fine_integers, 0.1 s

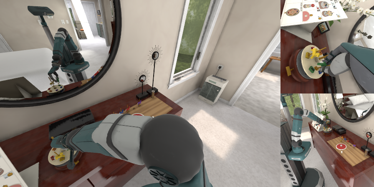R 289 550 137, 33 17 -93, 7 98 20, 7, tips 16 35 125, 20 58 125, 4 57 126. Base. Camera 27 173 675, 80 0 -60, 0 -100 0
28874,54965,13658,1407,28006,2642,743,1565,3518,12470,2039,5808,12535,381,5713,12605,0,0,0

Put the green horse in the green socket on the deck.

28670,55027,13629,1060,28063,2067,0,1498,4714,12077,2065,5255,12352,441,5179,12381,29,3,5
